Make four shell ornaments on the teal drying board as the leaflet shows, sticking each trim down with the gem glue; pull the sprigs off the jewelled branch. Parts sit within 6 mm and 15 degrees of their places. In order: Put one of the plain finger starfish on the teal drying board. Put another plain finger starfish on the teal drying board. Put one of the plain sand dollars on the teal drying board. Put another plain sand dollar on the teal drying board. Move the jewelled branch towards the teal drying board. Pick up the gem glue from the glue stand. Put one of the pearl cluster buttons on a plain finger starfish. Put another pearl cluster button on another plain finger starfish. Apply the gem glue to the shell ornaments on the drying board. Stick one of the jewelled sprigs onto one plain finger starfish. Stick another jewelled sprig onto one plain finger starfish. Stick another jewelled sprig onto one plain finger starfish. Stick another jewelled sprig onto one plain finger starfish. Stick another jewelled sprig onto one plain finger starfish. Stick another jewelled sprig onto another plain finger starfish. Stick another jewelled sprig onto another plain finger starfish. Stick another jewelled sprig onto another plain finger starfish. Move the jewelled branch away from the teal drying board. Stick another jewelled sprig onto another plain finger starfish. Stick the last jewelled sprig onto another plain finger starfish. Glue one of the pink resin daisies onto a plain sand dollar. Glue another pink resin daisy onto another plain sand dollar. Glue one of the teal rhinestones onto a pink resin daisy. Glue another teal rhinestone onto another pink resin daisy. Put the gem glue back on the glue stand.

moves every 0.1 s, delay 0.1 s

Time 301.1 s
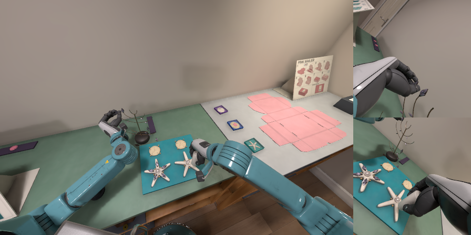C544 R520617309493600501468496595021t516528624i522564626m504563625e593596254 L430591353502500600600500498008t515466625i522444625m504443625e407607254 E510544

R501505500
R501505500
R500505500
R500505500
R500505500
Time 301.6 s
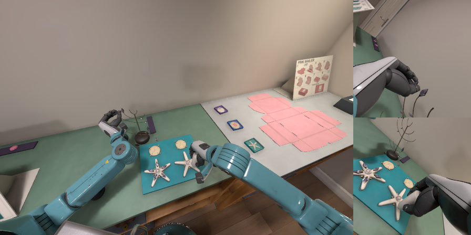C544 R520620309493600501468497595021t516528624i522564626m504563625e593597253 L430591353502500600600500498008t515466625i522444625m504443625e407607254 E510544

R500505499t500508498
R500499500
R501499500
hold
hold
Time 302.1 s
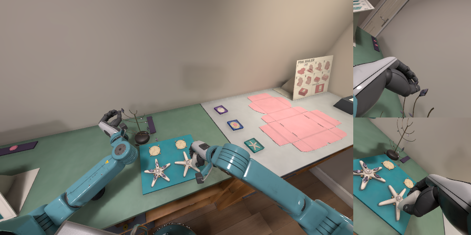C544 R520620309493600501468497595020t515528624i522564626m504563624e593597253 L430591353502500600600500498008t515466625i522444625m504443625e407607254 E510544

hold
hold
R500492500 L500498492
R502484501 L502497484500501501500
R509477504500500499500 L509498481498504504500
R518474509500500498500 L518500482496507508500
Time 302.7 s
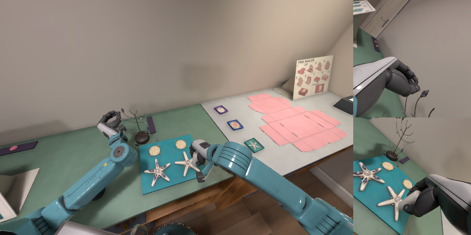C544 R521616309493600501468497595020t515528624i522564626m504563624e593595255 L431590348504500600600501496008t515466625i522444625m504443625e405606250 E510544

R529472515500500498500 L527503485494512512500e489495493
R536473518500500498500 L535505488493516516500e486492498
R536476518499500497500 L540507491492519519500e487492502
R533478517499500497500 L543508493491520521500e490493506
R529482514 L544509495490521521500e492493510
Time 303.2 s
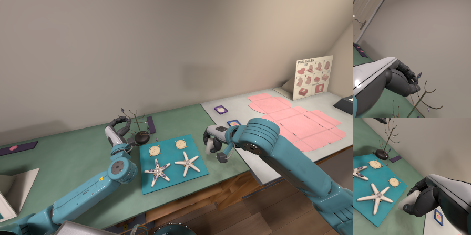C544 R536603316497600501468498595020t515528624i522564626m504563624e601587258 L447593341524515596593523473008t515466625i522444625m504443625e401604249 E510544

R524485512500500498500 L545508495490521521500e495494513
R519489509 L545508494490521521500e497495516
R513492507 L545509494491521521500e500495519
R507495504 L545509493491521521500e503496523
L545509492490521521500e508497526
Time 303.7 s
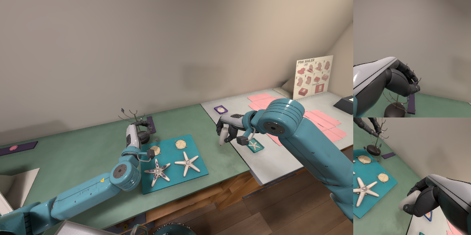C544 R548595322500600501467499595020t515528624i522564626m504563624e607581258 L472599337546545577561547436008t515466625i522444625m504443625e399601256 E510544

L545510492489521521500e512497528
L545511491490521520500e516497531
L545513489490521520500e520497533
Rt502508498i499493498 L544514488490521521500e525496533
L543515486490521521500e529494532
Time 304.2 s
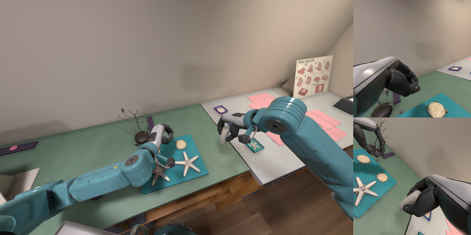C544 R549595322500600501468499595020t515528624i522564626m504563624e607580259 L496606331546575548513548413008t515466625i522444625m504443625e407600271 E510544

L541517483490520521500e531494530
L536520479490520521500e531494527
L531523475489521521500e530494522
L524525473490520520500e526494517
L517526472491518518500e521495512
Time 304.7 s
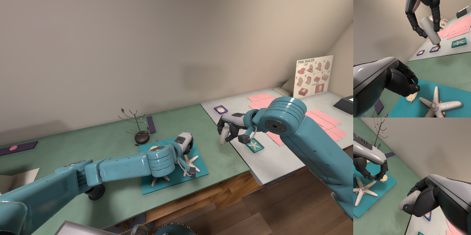C544 R549595322500600501468499595021t516528624i521564626m504563624e607580259 L516617319524595518463526411008t515466625i522444625m504443625e424598285 E510544

L510525478493514514500
L506522485495510510500
L503518492497506506500
L501515497
L500510499
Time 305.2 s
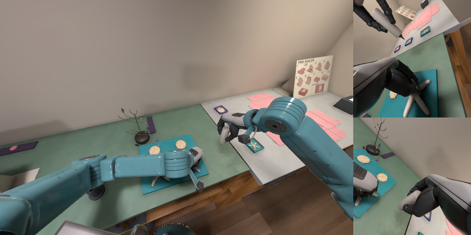C544 R549595322500600501468499595021t516528624i521564626m504563624e607580259 L520630308503600504439505421008t515466625i522444625m504443625e431597289 E510544

L500505500
hold
hold
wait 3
L500501500
L500503500499500500500
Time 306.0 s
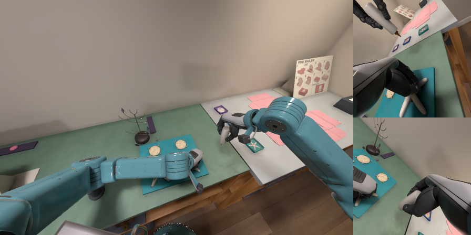C544 R549595322500600501468499595021t516528624i521564626m504563624e607580259 L520633308503600504439505421008t515466625i522444625m504443625e431598288 E510544

L500505500
Rt500508498 L499505501
L499505500
L499506500
L500498500
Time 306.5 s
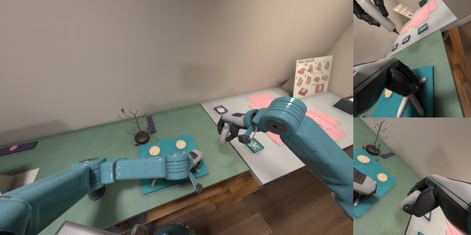C544 R549595322500600501468499595021t516528624i521564626m504563624e607580259 L520635308503600503439505421007t515466625i522444625m504444625e431598287 E510544

hold
hold
hold
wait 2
Lt500499500m500501500
Lt500501500i500501500m500501500
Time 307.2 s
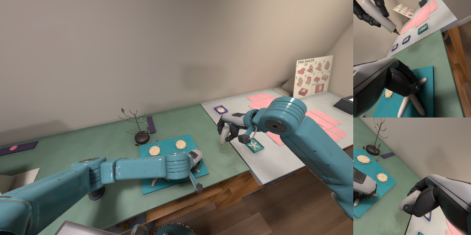C544 R549595322500600501468499595021t515528624i521564626m504563624e607580259 L520635308503600503439504421007t515466625i522444625m504443625e431598287 E510544

Li500499500m500499500
Lt500502500i500498500m500498500
Lt500502500i500497500m500497500
Lt500503500i500496500m500496500
Li500495500m500495500
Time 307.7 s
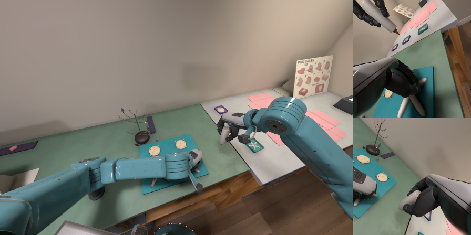C544 R549595322500600501468499595021t515528624i521564626m504563624e607580259 L520634308503600503439504421012t515469625i522442625m504441625e431598287 E510544

Lt500501500
hold
hold
Li500499501
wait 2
L499492500
L498484500501501500500
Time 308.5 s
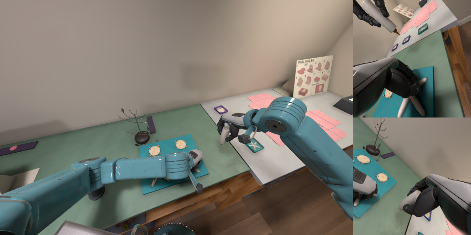C544 R549595322500600501468499595021t515528624i521564626m504563624e607580259 L520634308503600503439504421018t515470625i522437626m504437625e431598287 E510544

L493483503505503502500
L486486505510505505500
L478488508515509507500
L472490510519511509500
L468494511522512510500
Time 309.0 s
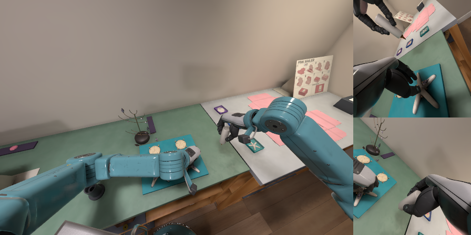C544 R549595322500600501468499595021t515528624i521564626m504563624e607580259 L513626312497598521430513429018t515470625i522437626m504437625e423593290 E510544

L466496512523513511500e465484501
L465497512524514511500e462482499
R499500500 L465497512524514511500e461482494
R492503500 L464497512523513511500e461482489
R484506499500500501500 L464498513523513511500e461480486
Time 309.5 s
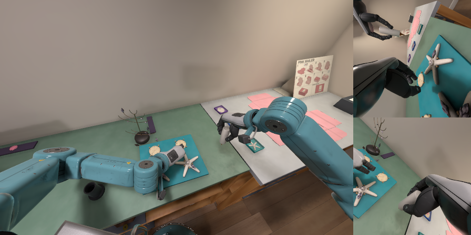C544 R548595322500600501468499595021t515528624i521564626m504563624e606581259 L494623320490577563412523458018t515470625i522437626m504437625e403584288 E510544

R475511498 L464499514524513511500e462479483
R467514498500500502500 L463498514524513511500e464479481
R459518498501500502500 L463498514524513511500e466479479
R453520498501500502500 L463498515524513511500e471478480
R454520498501500503500 L464498515523513510500
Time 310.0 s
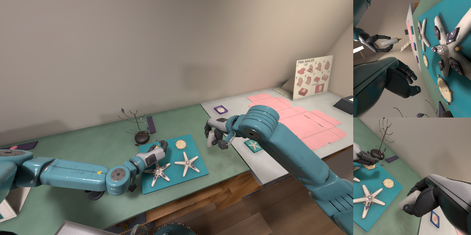C544 R531603322497600501468498595021t515528624i521564626m504563624e594587264 L475620329497540592402516490018t515470625i522437626m504437625e384572278 E510544

R459520497 L467499515521512510500
R467520498500500502500 L474500515518510508500
R475520499500500502500 L482500516513508506500
R486518499 L490500515507504504500
R495514499 L497499513503501501500
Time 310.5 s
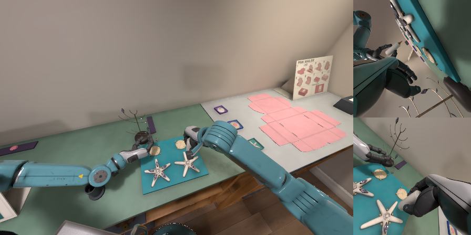C544 R514613321494600501468497595021t515528624i521564626m504563624e584593265 L462619337511511599401502511018t515470625i522437626m504437625e379567274 E510544

R500509500 L500500509
L500500505
R500501500
hold
hold
hold
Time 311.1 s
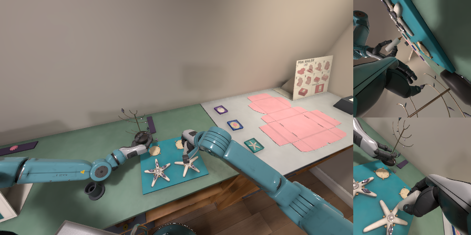C544 R512617321493600502468496595021t515528624i521564626m504563624e583595263 L461619341512509599401501512018t515470625i522437626m504437625e379567275 E510544

hold
L501501506
L502502513500500501500
L502502518
L502501518
L501501514
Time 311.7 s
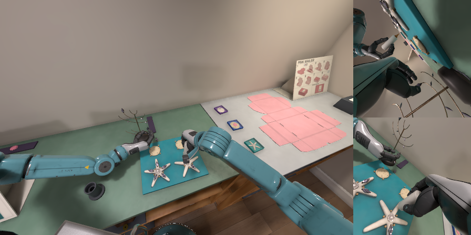C544 R512617321493600502468496595021t515528624i521564626m504563624e583595263 L462620347512509599401500512018t515470625i522437626m504437625e381568277 E510544

L501501510
L501500506
L500500503
hold
hold
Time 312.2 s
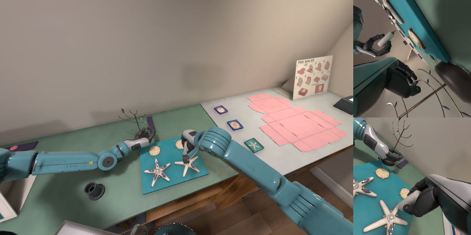C544 R512617321493600502468496595021t515528624i521564626m504563624e583595263 L462620350512509599401500512018t515470625i522437626m504437625e382569279 E510544

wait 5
Lt500494500i500507500m500505500
hold
Lt500494500i499508500m500506500
Lt500494500i499503499m500503500
Lt500498499i500503499m500501500
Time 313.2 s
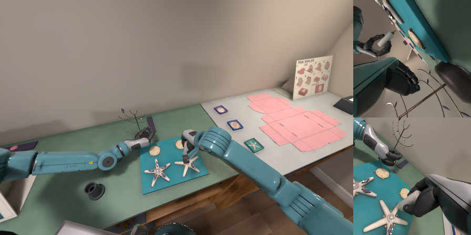C544 R512617321493600502468496595021t515528624i521564626m504563624e583595263 L462620350512509599401500512008t515465625i521443626m504442626e382569279 E510544

Lm500500499
L500498500
L500495500
L500494500
hold
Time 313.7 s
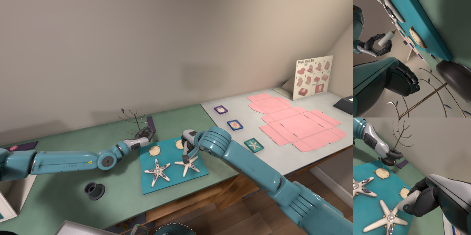C544 R512617321493600502468496595021t515528624i521564626m504563624e583595263 L462619350512509599401500512007t515465624i522444626m504442625e382568278 E510544

hold
L500500500
hold
R500501500501500500500t502508498
R500503500502500500500
R499505499
R499505499501500500500
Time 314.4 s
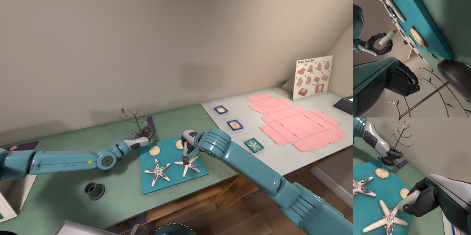C544 R512618321493600503468495595021t516528624i521564626m504563624e583595262 L462618350512509599401500512007t515465624i522444626m504442625e382568278 E510544

R500505500
R501505500
R500505500
R500505500
R500505500
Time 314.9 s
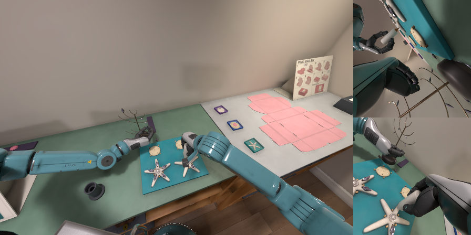C544 R512620321493600504468494595020t516528624i521564626m504562624e583596261 L462618350512509599401500512007t515465624i522444626m504442625e382568278 E510544

R500500500
hold
hold
Rt500507499i499494499
hold
R500500500
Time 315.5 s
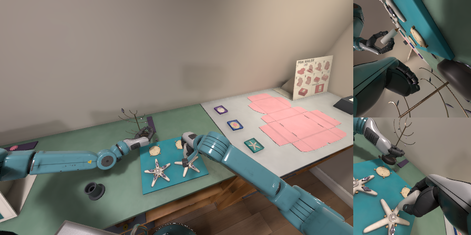C544 R512620321493600504468494595021t516527624i521564626m504562624e583596261 L462618350512509599401500512007t515465624i522444626m504442625e382568278 E510544

R500498500 L500500498
R501492500 L499498491
R504485500 L500496484499500500500
R515481501500500499500 L507496480494499499500
R528481502499499498500 L515498481487498498500
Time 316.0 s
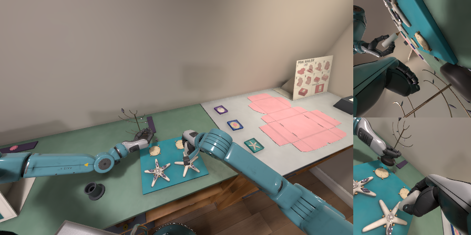C544 R513616321494600504468494595021t516527624i521564626m504562624e584595262 L462617346511511599401500511007t515465624i522444626m504442625e380567277 E510544

R540486503498500498500 L523499482480496498500
R547490503498500497500 L528500483475496497500
R547492503 L533501484471496496500e513494524
R543493503499500498500 L535503486469495496500
R536495503499500498500 L535504487468495497500
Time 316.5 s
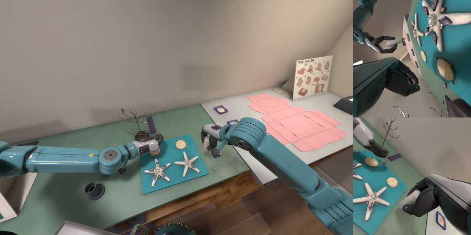C544 R536609322498600502467498595021t516527624i521564626m504562624e598589259 L476619336506550586400508502007t515465624i522444626m504442625e383566282 E510544

R530495502499500498500 L534505487468495497500
R523497501 L534505488468495497500
R516498501499500499500 L534505489469495497500
R508499501 L534505489469495497500e533485529
L534506489468495496500
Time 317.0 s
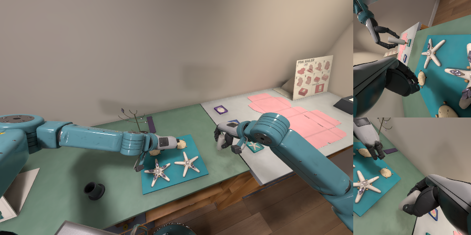C544 R549607323500600500467500594021t516527624i521564626m504562624e607585254 L494623327503589545401510488007t515465624i522444626m504442625e398561298 E510544

L533507491469495496500
L530509491472495497500
L524511493477496498500
L518512495484497498500
L510513497491498498500
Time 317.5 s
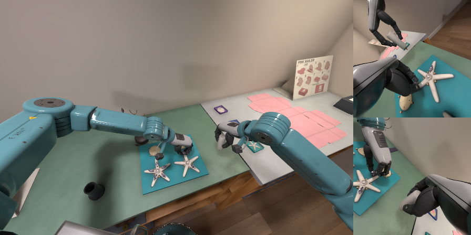C544 R549607323500600500467500594021t516527624i521564626m504562624e607585254 L510628321506600498403505476007t515465624i522444626m504442625e415556309 E510544

L503513498
L500509499
L500505500
hold
Rt500508498
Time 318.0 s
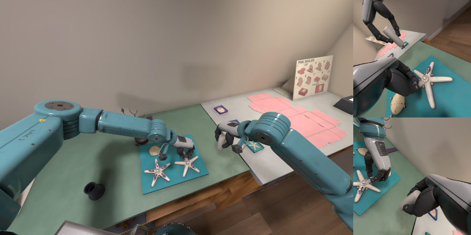C544 R549607323500600500467500594021t516527624i521564626m504562624e607585254 L512633320507599493404505474007t515465624i522444626m504442625e419559309 E510544

hold
hold
hold
hold
L500502499
L500504499500500501500
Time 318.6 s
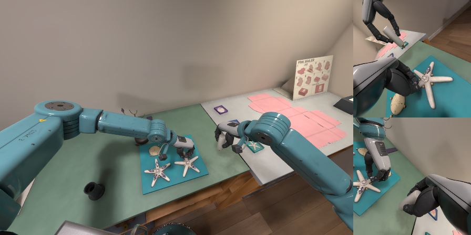C544 R549607323500600500467500594021t515527624i521564626m504563624e607585254 L512633320507599493404505474007t515465624i522444626m504442625e419559309 E510544

L500505499
L500506500
L500506500
L500500500
hold
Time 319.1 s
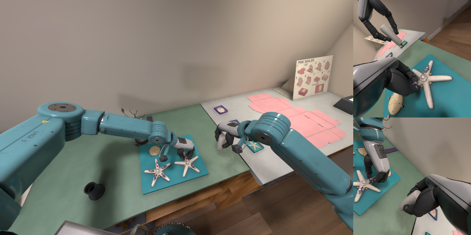C544 R549607323500600500467500594021t515527624i521564626m504563624e607585254 L512635320507600493403505474007t515465624i522444626m504442625e419560309 E510544

L499499500
hold
hold
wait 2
Lt500499500i500501500
Lt500501500i500499500m500499500
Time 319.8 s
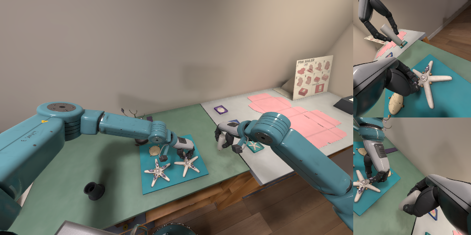C544 R549607323500600500467500594021t515527624i521564626m504563624e607585254 L512635320506600493403504474007t515465624i522444626m504441625e419560309 E510544

hold
Lt500503500i500498500m500498500
Lt500503500i500497500m500497500
Lt500504500i500495500m500495500
Li500494500m500497500
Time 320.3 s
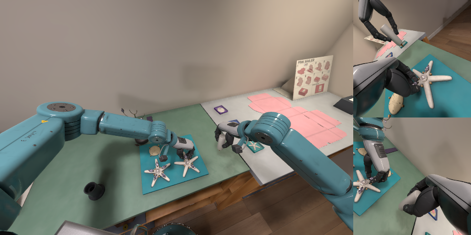C544 R549607323500600500467500594021t515527624i521564626m504563624e607585254 L512635320506600493403504474012t515467624i522442626m504440625e419560309 E510544

Lt500501500
hold
Li499500499
hold
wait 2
L500491500
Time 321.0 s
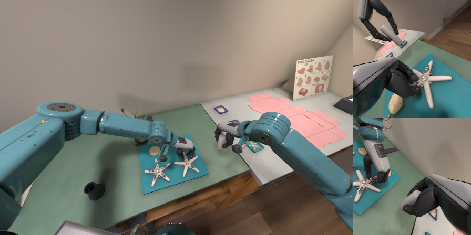C544 R549607323500600500467500594021t515527624i521564626m504563624e607585254 L512635320506600493403504474018t515470624i521437625m504436625e419560309 E510544

L500482500500499499500
L499476501501494495500
L498473502501489490500
L498466505501484485500
L498461506502480481500
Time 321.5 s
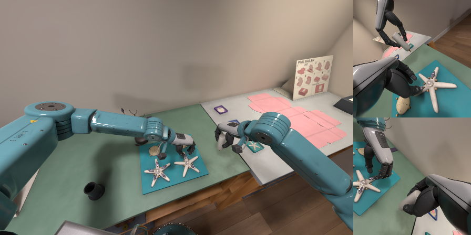C544 R549607323500600500467500594021t515527624i521564626m504563624e607585254 L512625320514599495407512466018t515470624i521437625m504436625e413559307 E510544

L497458507502478479500
L497457508502477478500
L497456508503477478500
L495457508503476478500
L490458508503476478500e495528477
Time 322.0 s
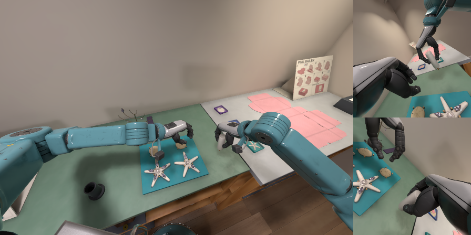C544 R549607323500600500467500594021t515527624i521564626m504563624e607585254 L512599326552584513442546433018t515470624i521437625m504436625e400576292 E510544

L485460508503476478500
L478463508502476478500
L471469508502476477500
L465477507503476478500e496524467
L460485506503476478500e496523464
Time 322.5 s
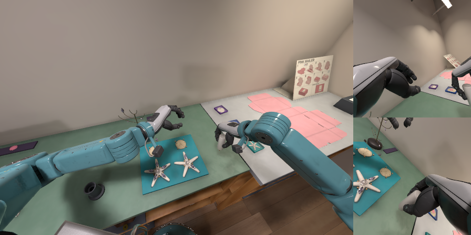C544 R549607323500600500467500594021t515527624i521564626m504563624e607584254 L500578331569557544499561421018t515469624i521437625m504436625e397589278 E510544

L457494504503476478500e497523461
R499500499 L456501503502476478500e501523459
R493500497 L456506502502476478500e505522459
R484501493 L456510501502475478500e509521461
R474502488501500501500 L457514501502475478500e514520464
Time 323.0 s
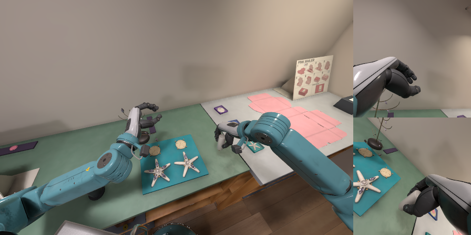C544 R547607322500600500467500594021t515527624i521564626m504563624e606586255 L476575334561528575555553435018t515469624i521437625m504436625e397599257 E510544

R466503484501500502500 L458517501502475478500e517518469
R458504481501500502500 L458518500502475478500
R453504478501500502500 L459518500502476478500
R454504478501500503500 L460518501502476479500
R458505480501500503500 L462518502502477480500e524513491
